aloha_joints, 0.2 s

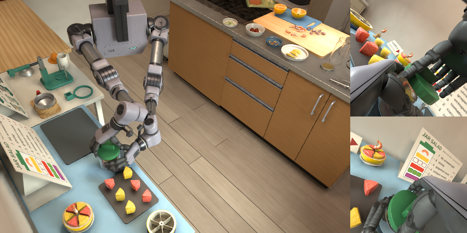R joints 76 -18 21 -42 -104 97, 693 -180 105, 1 0 -100, 5 -100 0, 96, tips 14 -15 122, 25 95 125, 5 97 125, -15 91 122, -36 86 110. L joints 55 -19 38 70 -51 6, 689 -176 62, -22 -97 -10, -98 22 0, 84, tips 15 5 124, 25 -93 126, 5 -94 125, -15 -96 122, -38 -94 107. Torso joints 438. Base. Camera 1541 -168 1144, -67 23 -71, 28 96 4
[0.957, -0.327, 0.662, 1.219, -0.898, 0.097, 0.88, 0.015, 0.005, 0.124, 0.025, -0.093, 0.126, 0.005, -0.094, 0.125, -0.015, -0.096, 0.122, -0.038, -0.094, 0.107, 1.325, -0.311, 0.371, -0.728, -1.820, 1.689, 1.00, 0.014, -0.015, 0.122, 0.025, 0.095, 0.125, 0.005, 0.097, 0.125, -0.015, 0.091, 0.122, -0.036, 0.086, 0.110, 0.438, 0.000, 0.000, 0.000]

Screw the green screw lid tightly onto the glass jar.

[0.952, -0.329, 0.669, 1.214, -0.897, 0.104, 0.73, 0.017, -0.029, 0.125, 0.025, -0.074, 0.126, 0.005, -0.083, 0.124, -0.015, -0.091, 0.122, -0.039, -0.091, 0.108, 1.321, -0.312, 0.372, -0.729, -1.820, 1.692, 1.00, 0.015, -0.019, 0.119, 0.025, 0.100, 0.125, 0.005, 0.103, 0.125, -0.015, 0.097, 0.122, -0.038, 0.092, 0.108, 0.438, 0.000, 0.000, 0.000]
